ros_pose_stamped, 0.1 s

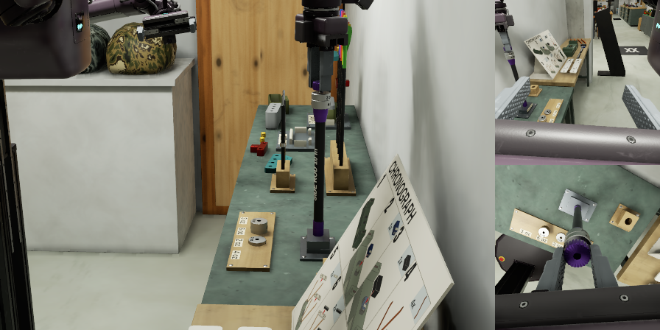R 614 -238 333, 0 0 -100, 42 -91 0, 29. L 296 156 382, 9 -99 -7, -99 -8 -14, 110. Base. Camera 478 -1564 583, 0 96 -29, 100 0 -1
right_pose: {position: {x: 0.6136, y: -0.2376, z: 0.3328}, orientation: {x: -0.977, y: -0.215, z: 0.001, w: 0.002}}
right_gripper: {position: 0.0287}
left_pose: {position: {x: 0.2959, y: 0.1564, z: 0.3824}, orientation: {x: 0.505, y: -0.529, z: 0.535, w: 0.423}}
left_gripper: {position: 0.1100}
base: {forward: 0.0000, left: 0.0000, turn_left: 0.000}

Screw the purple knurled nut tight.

right_pose: {position: {x: 0.6150, y: -0.2382, z: 0.3336}, orientation: {x: -1.000, y: 0.006, z: 0.000, w: -0.003}}
right_gripper: {position: 0.0010}
left_pose: {position: {x: 0.2963, y: 0.1569, z: 0.3822}, orientation: {x: 0.506, y: -0.529, z: 0.535, w: 0.422}}
base: {forward: 0.0001, left: 0.0000, turn_left: 0.000}
